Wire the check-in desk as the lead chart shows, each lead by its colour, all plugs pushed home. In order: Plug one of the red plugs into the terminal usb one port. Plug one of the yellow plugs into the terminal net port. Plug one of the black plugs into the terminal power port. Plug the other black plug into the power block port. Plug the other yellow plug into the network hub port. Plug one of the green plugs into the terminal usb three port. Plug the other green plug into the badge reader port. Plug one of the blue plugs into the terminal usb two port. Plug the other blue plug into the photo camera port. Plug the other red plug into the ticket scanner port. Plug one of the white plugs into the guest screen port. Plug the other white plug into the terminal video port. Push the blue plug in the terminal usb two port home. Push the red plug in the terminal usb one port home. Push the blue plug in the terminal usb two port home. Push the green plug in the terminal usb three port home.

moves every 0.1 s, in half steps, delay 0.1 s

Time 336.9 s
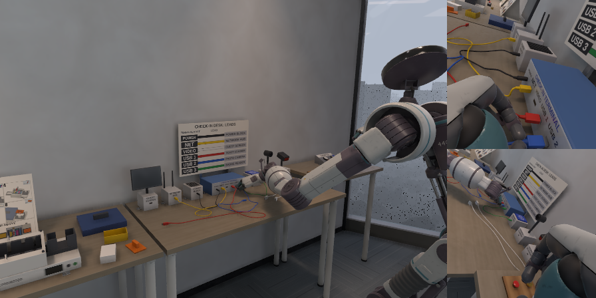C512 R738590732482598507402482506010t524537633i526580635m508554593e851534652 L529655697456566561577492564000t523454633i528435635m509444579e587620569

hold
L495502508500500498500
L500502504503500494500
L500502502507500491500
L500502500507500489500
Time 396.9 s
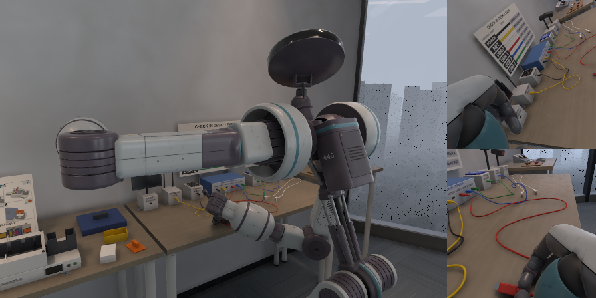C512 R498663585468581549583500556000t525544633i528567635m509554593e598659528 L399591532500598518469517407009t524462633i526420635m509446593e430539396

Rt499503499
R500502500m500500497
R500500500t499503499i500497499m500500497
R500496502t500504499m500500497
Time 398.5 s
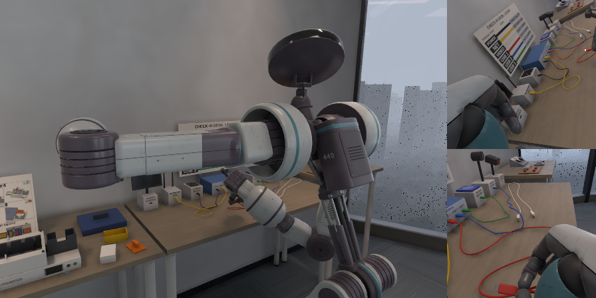C512 R523643604465582546583505555000t525546633i528566635m509555579e608660525 L399591532500598518469517407009t524462633i526420635m509446593e431539396

R597496554500502504500t500504498i501496498e568504507
R597498554498502504500e569502511
R597498554498504504500e567498511
R597496554498504504500t500506498i500494497e578494526
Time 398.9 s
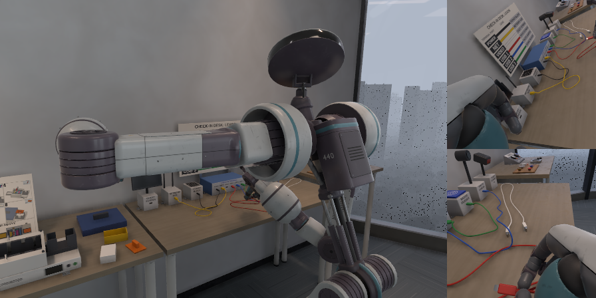C512 R541642614463581545584508554000t525546633i528566635m509555579e619661526 L399591532500598518469518407009t524462633i526420635m509446593e431539396

R597498552498502504500t500505498i500495498e582492528
R597498552495502506500e573492517
R597498552495502506500e564492506
R595498554497502506500t500506498i501494497e551492497
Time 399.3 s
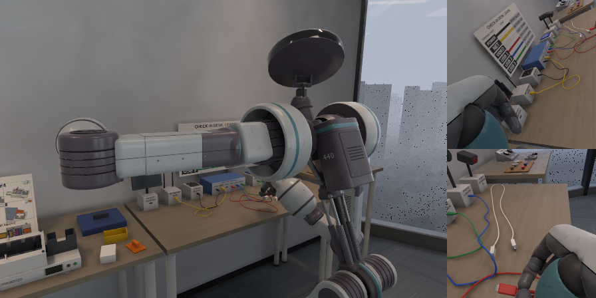C512 R562642626460581543584513553000t525546633i528566636m509555578e635660531 L399591532500598518469517407009t524462633i526420635m509446593e430539396

R595500554497504506500t500507497i501493496e539494488
R597498554498504504500t501508496i502492495e539492494
R597500552498502504500t501509496i502491495e546488503
R597502552495502506500t501511495i502490494e548488507
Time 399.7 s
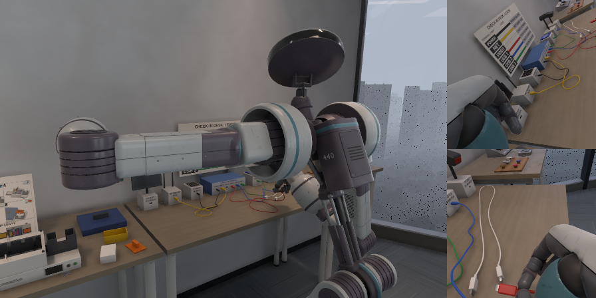C512 R582641638457581541584519551000t524546633i528566636m509555578e645658530 L399591532500598518469518407009t524462633i526420635m509446593e431539396

R597500554495504506500i502489494e543486510
R597500554497504506500e541486510
R595500554497502506500i502489493e541486512
R595500556497502506500e536486518
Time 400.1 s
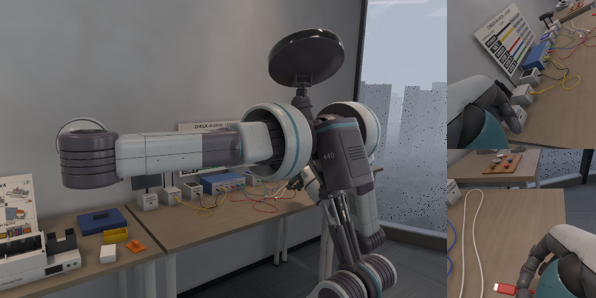C512 R603641650454580539584524549000t524548633i530565636m509555578e655655532 L399591532500598518469518407009t524462633i526420635m509446593e431539396

R593500560498504504500t502509496i500491494e534484523
R585504559498504504500e527486527
R551502537
R515500512t502509496i502492495
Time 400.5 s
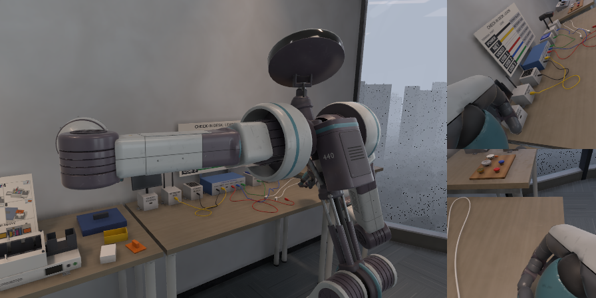C512 R622641662451579537583529547000t523550632i528563635m509555578e662652537 L399591532500598518469517407009t524462633i526420635m509446593e431539396

hold
Rt502508496i501493495m500501499
R500500500500500500500t501503499i499498498m500501497
Rt501499500i499501500m500501498
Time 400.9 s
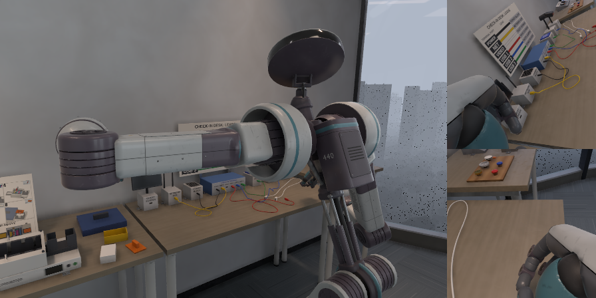C512 R624641664451579538583529547000t523550632i528563635m509556578e663652538 L399591532500598518469517407009t524462633i526420635m509446593e430539396

Ri501501500m500499503
Rt501499500m500499506
Rm500499506
R491496491t500498500i499502500m500499505
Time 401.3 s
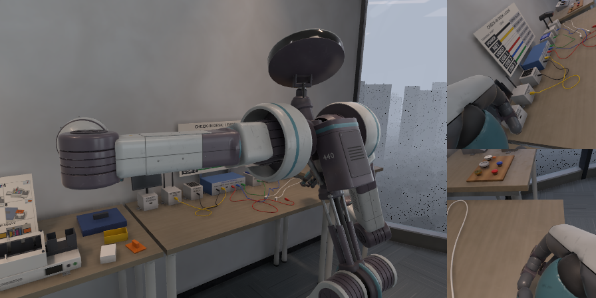C512 R624641664451579537583529547000t524548632i529565635m509555580e663652538 L399591532500598518469517407009t524462633i526420635m509446593e430539396

R478492478502500496500t500493500i498509500m500499507
R456484455507502491500t500488501i498514500m500499509
R434478435512504483500i498513500m500500507e487510471
R415488425515506475500i499507500m500500505e483510466
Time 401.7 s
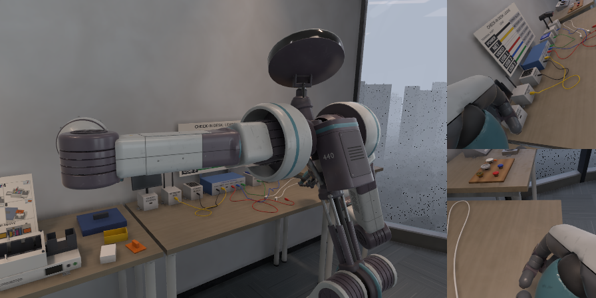C512 R620639659454579540584526547002t524542633i527573635m509554588e661653535 L399591532500598518469517407009t524462633i526420635m509446593e430539396

R407508426517506472500t500498500e478512464
R425536450514506477500e482510464
R452560481510504485500t500501500e489506469
R476556502505500490500i500499500
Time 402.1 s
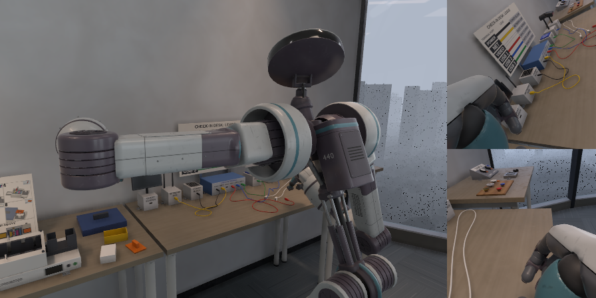C512 R603641645471581551589504545011t524536633i526580635m509554593e658655528 L399591532500598518469517407009t524462633i526420635m509446593e430539396

R489540507
R498520504500500500500
hold
R500502500
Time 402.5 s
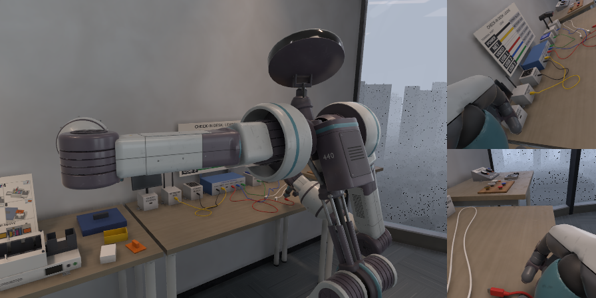C512 R600650646475581553590499544010t524537633i526579635m509554593e657655525 L399591532500598518469517407009t524462633i526420635m509446593e430539396

hold
hold
R500500500
R498500502498500502500
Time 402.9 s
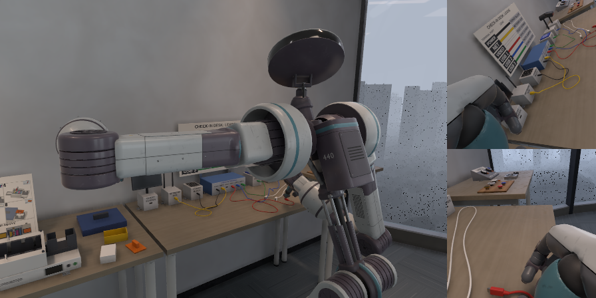C512 R600650646474581553590499544010t524537633i526579635m509554593e657655524 L399591532500598518469517407009t524462633i526420635m509446593e430539396

R493500511495500508500
R485502525492502515500
R478506540485502525500e458510538
R473512548483502526500e453508546
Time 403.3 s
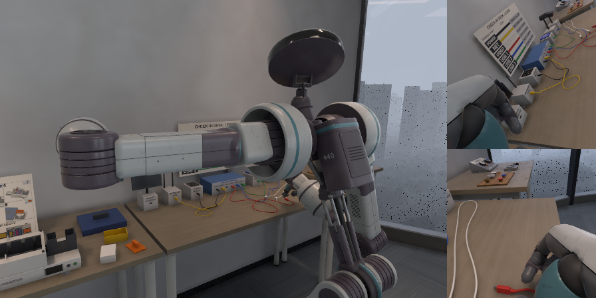C512 R597651649468581549590509543010t524537633i526579635m509554593e653656527 L399591532500598518469517407009t524462633i526420635m509446593e430539396

R474518544488502521500e460506536
R481520530493502511500
R490520515498500504500
R498514504
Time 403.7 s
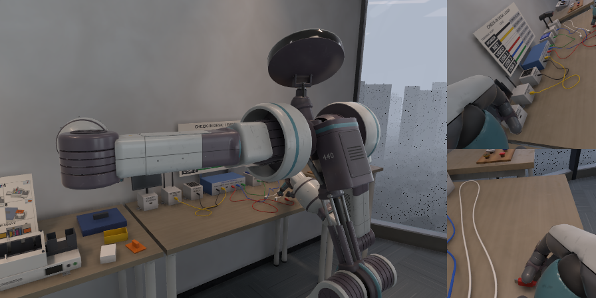C512 R592655658458580543588524541010t524537633i526579635m509554593e644658535 L399591532500598518469517407009t524462633i526420635m509446593e430539396

hold
hold
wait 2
R500502500
R500504500
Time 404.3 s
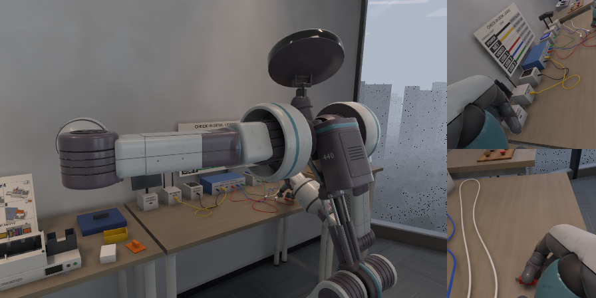C512 R592656657458580543588524541010t524537633i526579635m509554593e644658534 L399591532500598518469517407009t524462633i526420635m509446593e430539396

R500506500
R500506500
R500506500
R500506500
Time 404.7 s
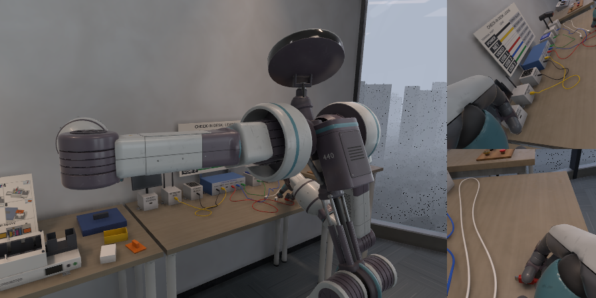C512 R592657657458580543588524541010t524537633i526579635m509554593e645658533 L399591532500598518469517407009t524462633i526420635m509446593e430539396

R500508500
R500508500
R500498500
hold
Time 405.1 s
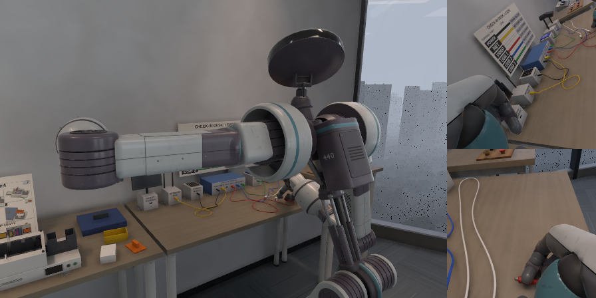C512 R592658657458580543588524541009t524537633i527578634m509554593e645658532 L399591532500598518469517407009t524462633i526420635m509446593e430539396

hold
hold
hold
hold
R504500502
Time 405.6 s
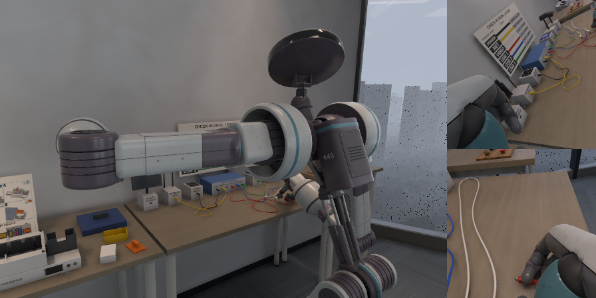C512 R592658657458580543588524541009t524537633i526579635m509554593e644658533 L399591532500598518469517407009t524462633i526420635m509446593e430539396

R508500505
R510502505
R510502505
R508502505
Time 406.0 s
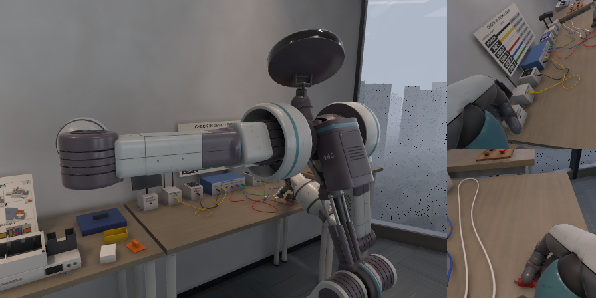C512 R594658658458580543588524541009t524537633i526579635m509554593e645658533 L399591532500598518469517407009t524462633i526420635m509446593e430539396

R508504505
R508506505
R508506505
R508508505
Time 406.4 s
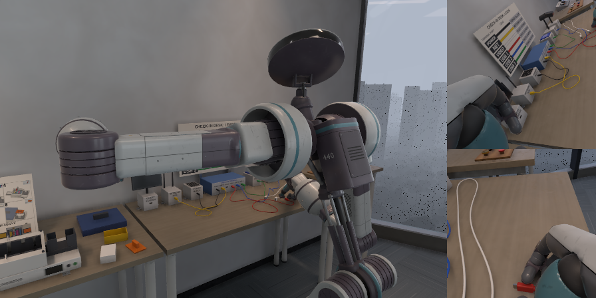C512 R595658659458580543588524541009t524537633i526578635m509554593e646657533 L399591532500598518469517407009t524462633i526420635m509446593e430539396

R508510503
hold
R500506500i499502502
Ri499503502
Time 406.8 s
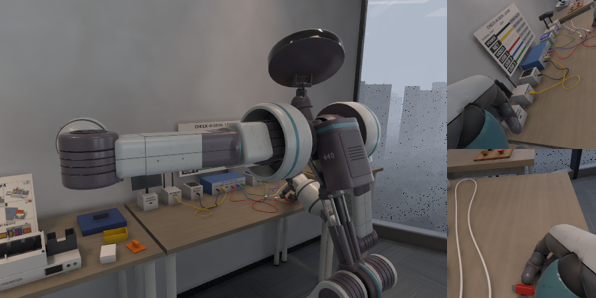C512 R597659660458580543588524541009t524537633i526578635m509554593e647657533 L399591532500598518469517407009t524462633i526420635m509446593e430539396

R500498502i500501501
R500484500
R500474496i500499499
R506474482e510498497
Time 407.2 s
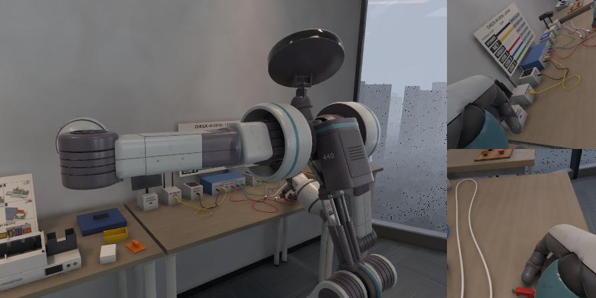C512 R596657660458580543588524541010t524537633i526580636m509554593e646657533 L399591532500598518469517407009t524462633i526420635m509446593e430539396

R512478465e518498480
R515480451e520498466
R515480447e518500462
R514482457e515498469
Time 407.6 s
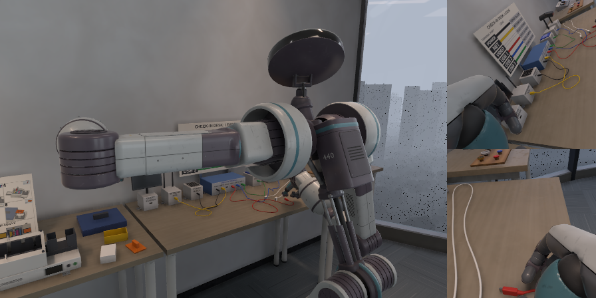C512 R600652650458580543588524541010t524537633i526579635m509554593e650657527 L399591532500598518469517407009t524462633i526420635m509446593e430539396

R509488473e510498479
R503494486e505500490
hold
hold
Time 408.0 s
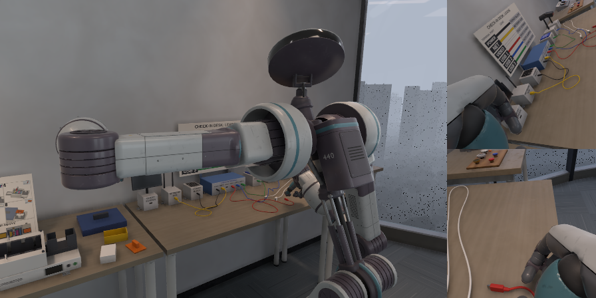C512 R601650646458580543588524541010t524537633i526579635m509554593e651657524 L399591532500598518469517407009t524462633i526420635m509446593e430539396

hold
R499502506505500492500
R499506512510500485500
R496512520515502471500
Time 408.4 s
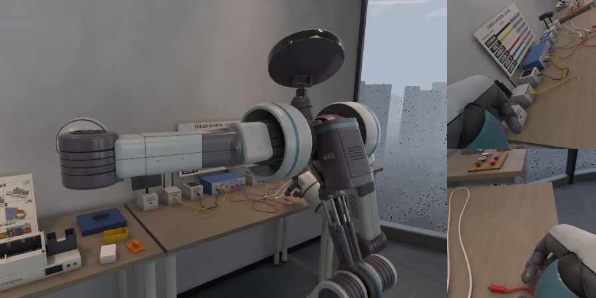C512 R601651648463581546589518542010t524537633i526579635m509554593e652657525 L399591532500598518469517407009t524462633i526420635m509446593e430539396

R493516527522502462500e520492518
R493520527524500456500e522492518
R493526525524500458500e519494516
R492530519519500470500e509496509
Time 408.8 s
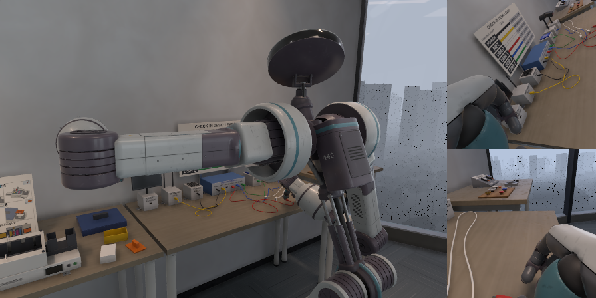C512 R601655654487579560590483541010t524537633i526579635m509554593e656655529 L399591532500598518469517407009t524462633i526420635m509446593e430539396

R494530516512500483500e504498504
R497526510e500498500
R498520504
R500510500500500500500
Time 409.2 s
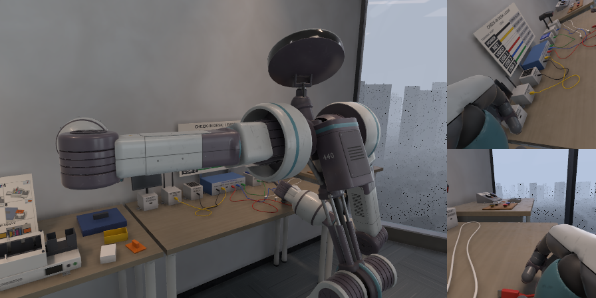C512 R600660657493577564588474540009t524538633i526579635m509554593e656655530 L399590532500598518469517407009t524462633i526420635m509446593e430539396

hold
hold
hold
R502508502497500506500
R502508502493500511500
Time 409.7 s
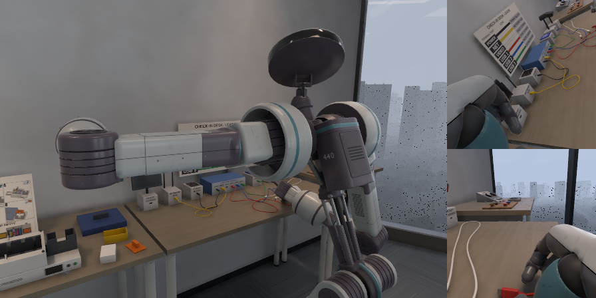C512 R600660656493577563588475540009t525538633i526579635m509554593e656655529 L399591532500598518469517407009t524462633i526420635m509446593e430539396

R500508502493500513500t498498500
R500506502493500511500
hold
Rt498498501
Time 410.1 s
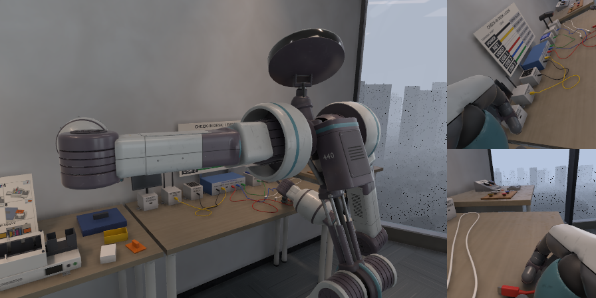C512 R600661656486579559590485541009t525538633i526579635m509554593e655655528 L399591532500598518469517407009t524462633i526420635m509446593e430539396

hold
hold
Rt499502501i500497500
R500504500t500504500i501495500
hold
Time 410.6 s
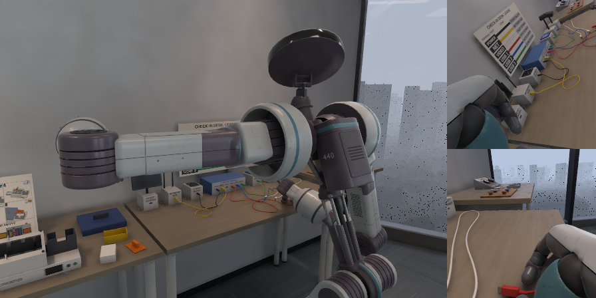C512 R600661656485580559590486541008t524538633i526578635m509554593e655655529 L399591532500598518469517407009t524462633i526420635m509446593e430539396

Rt500503500i501495500
Rt499502500i500495500
Rt499502500
Rt499503500i500495500
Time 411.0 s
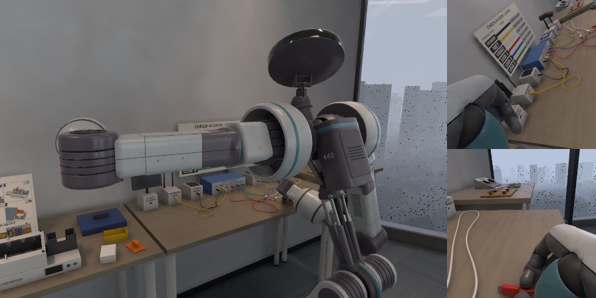C512 R600661656485580559590486541001t525542633i527572635m509554593e655655528 L399591532500598518469517407009t524462633i526420635m509446593e430539396

Rt499504500i500495500
hold
Rt499504500i500497500
Rt499504500
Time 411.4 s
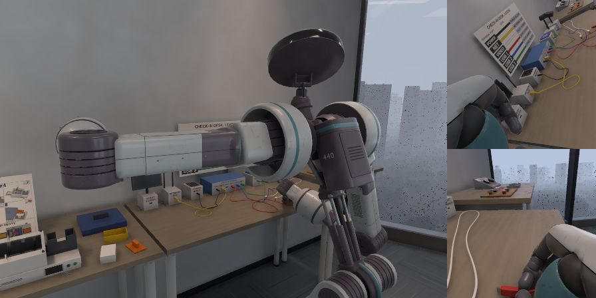C512 R600661656485580559590486541000t525545633i528567635m509554593e655655528 L399591532500598518469517407009t524462633i526420635m509446593e430539396

Rt500500499i500499499
Rt500502498i501496497m500500497
Rt500503498m500500496
Rt500505499i501494498
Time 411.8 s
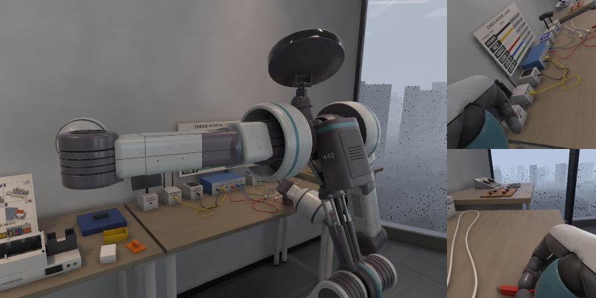C512 R600662656485580559590486541000t525545633i528566635m509554592e655655528 L399591532500598518469517407009t524462633i526420635m509446593e430539396

R500502500t500505498m500500496
Rt500506498i501493497m500500496
R500504500m500500496
Rt501508497i502492496m500500496
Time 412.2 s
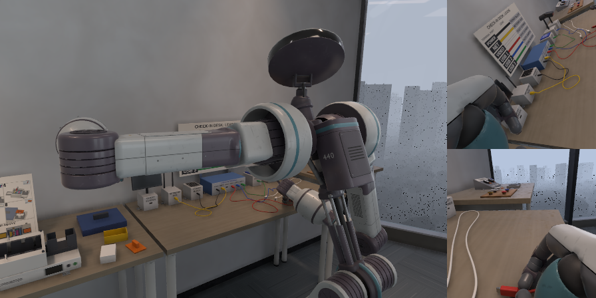C512 R600661656485579559590486541000t524546633i528566636m509554587e655655528 L399591532500598518469517407009t524462633i526420635m509446593e430539396

hold
Rt501509496i502491495m500501497
hold
Rt500510495i501489494m500501497
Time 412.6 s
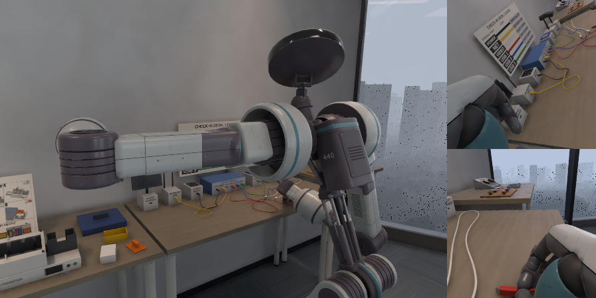C512 R600661656485579559590486541000t525546633i529566636m509555582e655655528 L399591532500598518469517407009t524462633i526420635m509446593e430539396

hold
hold
R502504502495500508500i502490494m500500498
R504504502488500521500t501509496i502491495
